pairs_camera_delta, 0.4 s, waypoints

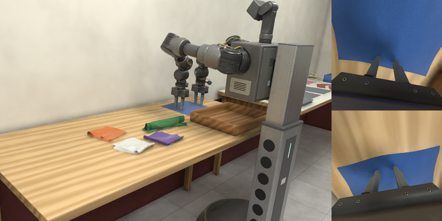R 227 -57 2101, -6 96 28, 74 24 -63, 38. L 84 -24 1951, -6 96 28, 73 24 -64, 37. Base. Camera 1346, 7 -96 -28

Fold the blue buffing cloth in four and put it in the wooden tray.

R: position x=-1 y=+11 z=+4 rotation rx=+0.0 ry=+0.0 rz=+0.1 | L: position x=-1 y=+12 z=+3 rotation rx=+0.0 ry=-0.1 rz=+0.0 | base forward=+0 left=+0 turn_left=+0.0
